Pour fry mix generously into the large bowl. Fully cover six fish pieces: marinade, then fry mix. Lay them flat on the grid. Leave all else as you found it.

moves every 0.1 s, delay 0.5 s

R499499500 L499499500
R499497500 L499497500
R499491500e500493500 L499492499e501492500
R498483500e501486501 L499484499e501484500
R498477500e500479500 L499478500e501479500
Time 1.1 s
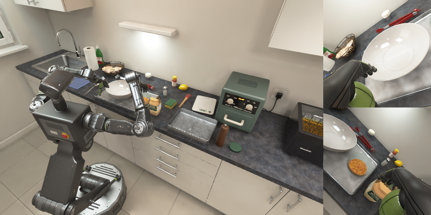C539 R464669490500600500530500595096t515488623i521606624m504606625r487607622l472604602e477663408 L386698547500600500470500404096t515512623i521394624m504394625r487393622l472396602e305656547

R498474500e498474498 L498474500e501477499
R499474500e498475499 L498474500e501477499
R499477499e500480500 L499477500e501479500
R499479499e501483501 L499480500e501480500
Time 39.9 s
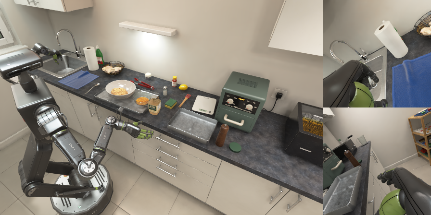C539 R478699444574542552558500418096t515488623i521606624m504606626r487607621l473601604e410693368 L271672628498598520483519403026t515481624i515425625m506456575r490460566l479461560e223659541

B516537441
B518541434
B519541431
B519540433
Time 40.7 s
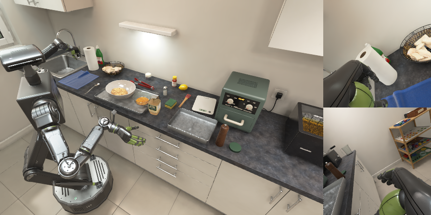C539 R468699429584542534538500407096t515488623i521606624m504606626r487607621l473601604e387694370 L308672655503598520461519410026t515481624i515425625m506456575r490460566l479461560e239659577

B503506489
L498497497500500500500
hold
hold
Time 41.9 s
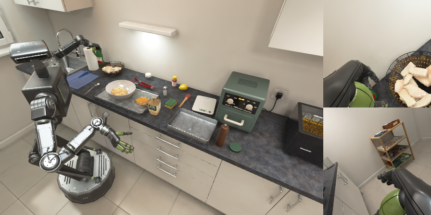C539 R456699418589542516518500402096t515488623i521606624m504606626r487607621l473601604e362694377 L347672672506598518443519420026t515481624i515425625m506456575r490460566l479461560e267659614

L514521525489500505500
L514522526489500506500
L513521525490500505500
L511518522491500504500
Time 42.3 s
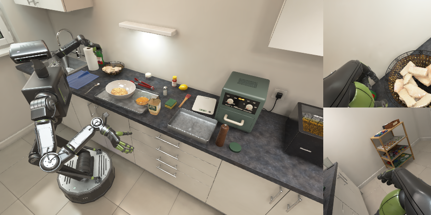C539 R456699417589542516518500402096t515488623i521606624m504606626r487607621l473601604e362694378 L348674674505599515443515419026t515481624i515425625m506456575r490460566l479461560e268659615

L509514517493500504500
L505507509496500502500
L501501502
hold
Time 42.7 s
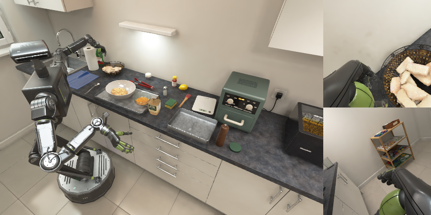C539 R456699418589542516518500402096t515488623i521606624m504606626r487607621l473601604e362693378 L353683685496600498442496418026t515481624i515425625m506456575r490460566l479461560e281655621

hold
hold
hold
L499498499
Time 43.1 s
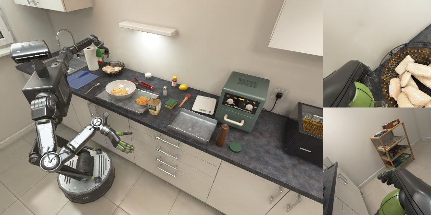C539 R457699418589543516518500402096t515488623i521606624m504606626r487607621l473601604e362693377 L357689691492599488443486419026t515481624i515425625m506456575r490460566l479461560e293653625

hold
hold
hold
L511505492504511500500t500502500i500499500
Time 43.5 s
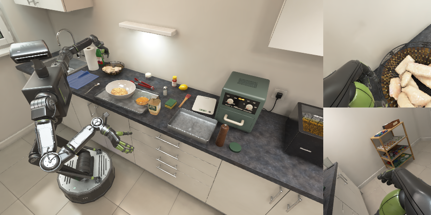C539 R456699417589542516518500402096t515488623i521606624m504606626r487607621l473601604e362693378 L356689691492599488443486419026t515481624i515425625m506456575r490460566l479461560e293653625

L523511486507522500500
L529515483509528500500
L531517482510532500500
L532518481510533499500
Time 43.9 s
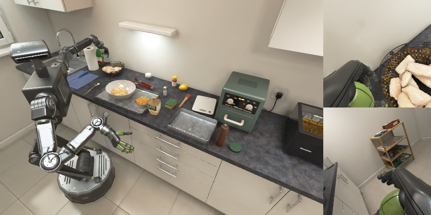C539 R457699418589542516518500402096t515488623i521606624m504606626r487607621l473601604e362693378 L356689691492599489443486419026t515481624i515425625m506456575r490460566l479461560e293653625

L532518481510532499500
L529516483510530499500
L524513486508525499500
L513507491505515499500
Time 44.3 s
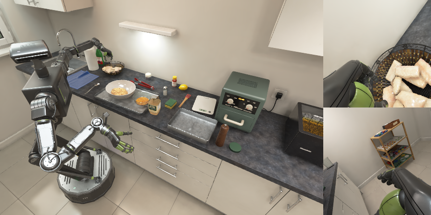C539 R456699417589542516518500402096t515488623i521606624m504606626r487607621l473601604e362693378 L364694686490600499422492437028t515483624i515424625m506456575r490460566l479461560e292653625

L504501497
R499499499
hold
hold
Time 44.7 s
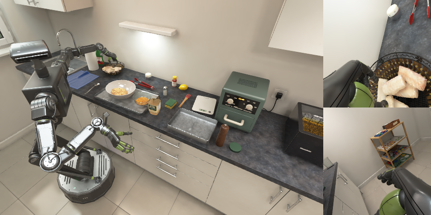C539 R457699417589543516518500402096t515488623i521606624m504606626r487607621l473601604e362693378 L380703679496598519401499486028t515483624i515424625m506456575r490460566l479461560e295654626

hold
L500510498
L501520497
L502523497
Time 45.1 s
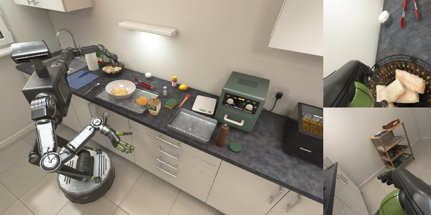C539 R457699418589543516518500402096t515488623i521606624m504606626r487607621l473601604e362694378 L382704678499597522400500494028t515483624i515424625m506456575r490460566l479461560e297654626

L502521498
L501517499
L499513499
L499506499
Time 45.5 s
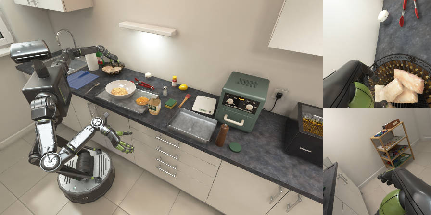C539 R457699417589543516518500402096t515488623i521606624m504606626r487607621l473601604e362694378 L382708677499598522400500494028t515483624i515424625m506456575r490460566l479461560e297654626

L499501499
hold
hold
hold
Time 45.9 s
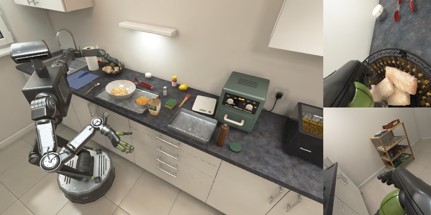C539 R457699418589543516518500402096t515488623i521606624m504606626r487607621l473601604e362694378 L383716677499598522400500494028t515483624i515424625m506456575r490460566l479461560e298655626

hold
Lt500487500i500512500
hold
Lt500488500i500512500
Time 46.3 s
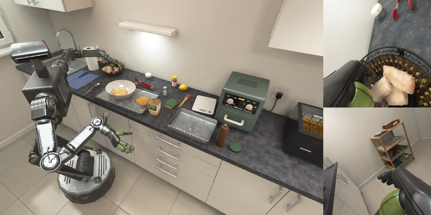C539 R457699418589543516518500402096t515488623i521606624m504606626r487607621l473601604e362694378 L383718677499598522400500494028t515483624i515424625m506456575r490460566l479461560e299655626

Lt500494499i500507499m500500499r500500499
Lt501488497i502512497m500500497r500500497l500500498
Lt501484496i502516496
Li502515496m500500497r500500497l501500497
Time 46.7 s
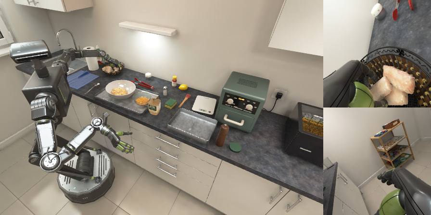C539 R457699418589543516518500402096t515488623i521606624m504606626r487607621l473601604e362694378 L383718677499598522400500494021t515478625i515428626m506456575r490460566l479461560e299655626

Lm500500497r500500497
Lm500500497r500500497l501499497
Lm500500497r500500497
Lm500500497r500500497l500500498
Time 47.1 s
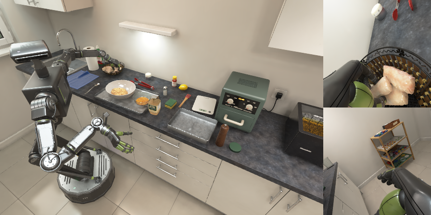C539 R457699418589543516518500402096t515488623i521606624m504606626r487607621l473601604e362694378 L383718677499598522400500494013t515473625i515433626m506456573r490460565l479461559e299655626

Lm500500497l500500498
Lt501488497m500500497r500499497l500500498
Lm500500497l500499498
L500495499
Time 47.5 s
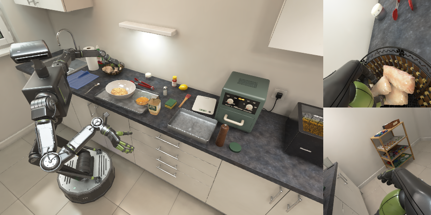C539 R457699418589543516518500402096t515488623i521606624m504606626r487607621l473601604e362694378 L383718677499598522400500494009t515470624i515436625m506456569r490460561l479460555e299655626

L499489499i502512497m500499498r499499499l500499499
L499482499r499499499l500499499
L499475499
L499469498499500500500r500499499
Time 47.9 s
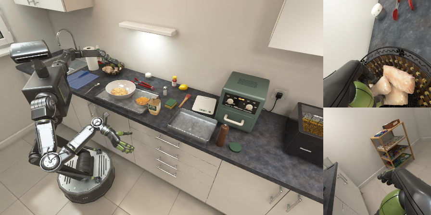C539 R457699418589543516518500402096t515488623i521606624m504606626r487607621l473601604e362694378 L383718677499598522400500494008t515469624i515436625m507456565r491460558l479460553e299655626

L500463498t501491498i501510497r500498499
L499462499t501492498i501508498
L499466499t501493498i501507498r500499500
L500476499t501494499m500500501r500500501
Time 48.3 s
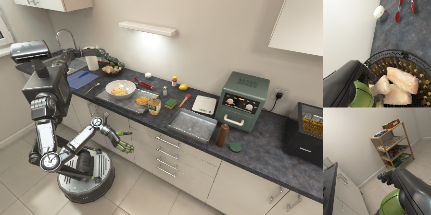C539 R457699418589543516518500402096t515488623i521606624m504606626r487607621l473601604e362694378 L383713677499598522400500494007t515469624i516437625m507455563r490458557l478459551e298655626

L500489499t501495499i500506499m500500502r500501502l500501501
Lt501495499i500506499m500500503r500501502l500501502
Lt501495499i500505499m500501503r500501502
Lm500501503r500501502l501501502
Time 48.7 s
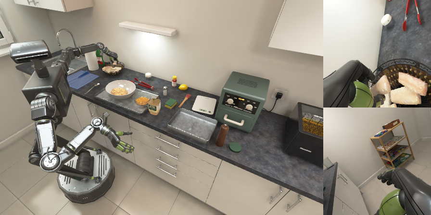C539 R457699418589543516518500402096t515488623i521606624m504606626r487607621l473601604e362694378 L383698677499598521400500494008t515469624i516437625m507455563r490457556l478458551e297654626

Lt500496499m500501503r500501503l501501503
L498498494500503500500t500496499i501505499m500500503r500501503
L496498481500511500500m500500503r500501503l500500503
L493498467500519500500t500496499i500504499m500500503
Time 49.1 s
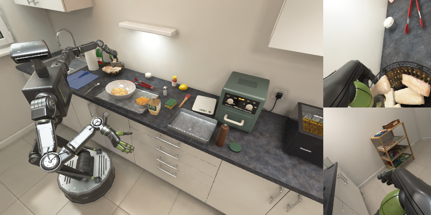C539 R457699418589543516518500402096t515488623i521606624m504606626r487607621l473601604e362694378 L383694677499598521400500494010t515470625i515435626m507455565r490458558l478459552e298653626

L489498456500526500500r500500502
L487497449500531500500l501500501
L487497446500533500500i501506499m500500501
L488498445500533500500t501494499i501507498
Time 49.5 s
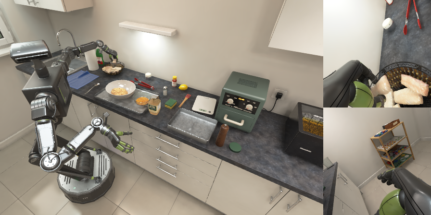C539 R457699418589543516518500402096t515488623i521606624m504606626r487607621l473601604e362694378 L383694675499598521400500498011t515471625i515435626m507457569r490459561l479460555e297653626

L488499445500533500500m500500499r500500499l500500499
L488499448500532500500
L490498456500527500500t501492498i501508498m500499498r500500498
L492498468499520500500t501489498i502510498m500500497r500500497l500500498
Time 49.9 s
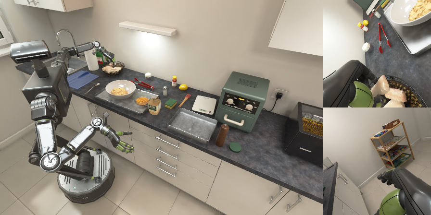C539 R457699418589542516518500402096t515488623i521606624m504606626r487607621l473601604e362694378 L378693656508598520408500538012t515472625i515434626m507457571r490459563l479460557e289653624

L496499483499511501500t501489497i502511497
Lm500500497r500500497l501499498
Lt500493498i500508498m500500497l501499498
Lt500494499i500506499m500499498r500499498l500499498
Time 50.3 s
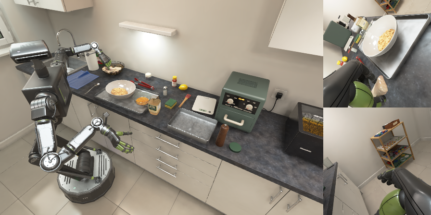C539 R457699417589542516518500402096t515488623i521606624m504606626r487607621l473601604e362694378 L374693633516598514436499577011t515472625i515435626m507457570r490459563l479460557e284653622

Ll500500499
Lt501494499m499500501r499499500
Lt501495499i501506499r499500502l500501501 B501499500
Li501505499m500500503l500501502 B503495500
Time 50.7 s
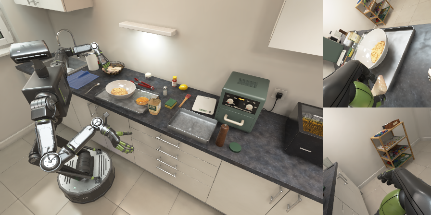C539 R457699417589542516518500402096t515488623i521606624m504606626r487607621l473601604e362694378 L372693627517598511447499585008t515469624i516437625m507457568r490459560l479460555e284653622

Lt501496499m500500503r500501503l500501503 B507489500
Lm500500503 B512481500
Lm500500503r500500503l501500502 B517474500
Li500505499r500500502 B521468500
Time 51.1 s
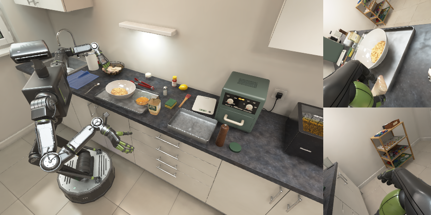C539 R457699417589542516518500402096t515488623i521606624m504606626r487607621l473601604e362694378 L372693627517598511447500585010t515470625i515435626m506456566r490458558l479459553e284653623

Lm500500502r500500502l501500501 B525462500
Ll500500501 B528457500
Lm500500501 B531453500
Lm500500501r500500501l500500501 B533449500
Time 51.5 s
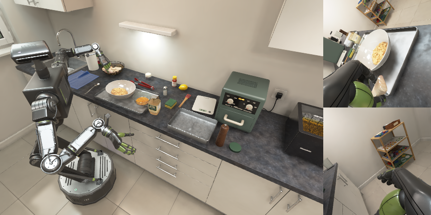C539 R461698413589542516518500402096t515488623i521606624m504606626r487607621l473601604e366693374 L377693622517598511447500585011t515471625i515435626m506456569r490459562l478461556e288653619

Lt500496500i501505499 B535446500
B537444500
B538443501
Lm500500501 B538442501
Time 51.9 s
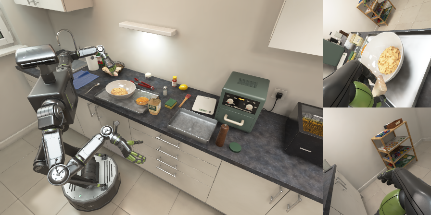C539 R477699398589542516517500402096t515488623i521606624m504606626r487607621l473601604e380693360 L392693607517598511447500585011t515471625i515434626m507456571r490459564l479461558e302653605

Lt500494499 B537443500
B536444500
B535446500
B533449500
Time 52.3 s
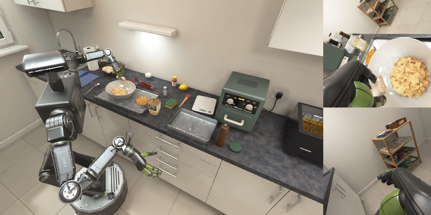C539 R498699378589542516518500402096t515488623i521606624m504606626r487607621l473601604e401693341 L413693587517598511447500585012t515473625i515434627m507457572r490459564l478461558e322653586

Li500506499 B530454500
L498499500500500499500 B527459500
B524464500
B520469500
